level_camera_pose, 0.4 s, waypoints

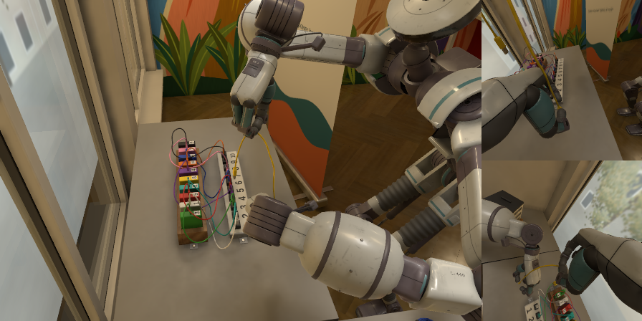R 26 453 683, -1 100 0, -59 0 -81, 0, tips 26 49 134, 30 64 136, 9 56 78. L 84 741 658, 27 95 18, 42 5 -90, 9, tips 24 -37 133, 26 -79 136, 9 -54 93. Base. Camera 880, 0 61 79, 100 0 0
R507613421499600500441500419000t500500500i500500500m500500500 L521685414527595518542505410009t500500500i500500500m500500500 B500500500

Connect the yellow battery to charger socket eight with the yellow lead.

Rt500511494i500490494m500499500 L520685414527595518542505410001t500496500i501509500
